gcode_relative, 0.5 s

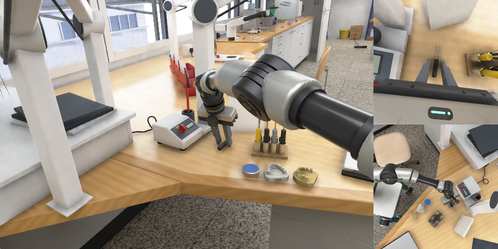R 773 48 17, 25 -26 -93, -71 -70 0, 33. Camera -86 342 510, 89 -16 -42, -21 -98 -7

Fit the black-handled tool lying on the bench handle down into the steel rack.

G91 G1 X-0.3 Y-0.1 Z-0.5 A-0.1 B0.1 C-0.1 S19.9
